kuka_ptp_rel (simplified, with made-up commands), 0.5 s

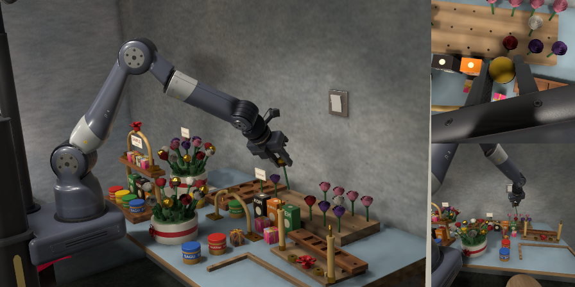R joints 42 43 75 44 40 89, 581 -335 1063, 64 2 -77, 28 -94 21, 30. Torso joints 575. Base. Camera -514 -1550 1557, 56 79 -25, 81 -59 -7

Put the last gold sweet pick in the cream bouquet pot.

PTP_REL {A1 1.26, A2 -10.17, A3 13.71, A4 0.94, A5 6.46, A6 -21.84}
GRIP(25.7)
